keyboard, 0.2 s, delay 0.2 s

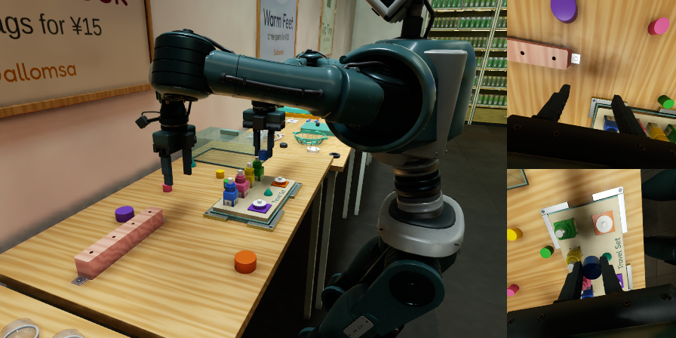R 32 298 899, 1 100 0, 92 -1 -38, 27. L -188 318 770, 0 100 0, 43 0 90, 67. Base. Camera 1283, 0 36 93, 100 -1 0

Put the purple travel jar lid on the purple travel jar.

R> a29 r11 s34 x6 L> a45 f8 s8 q16
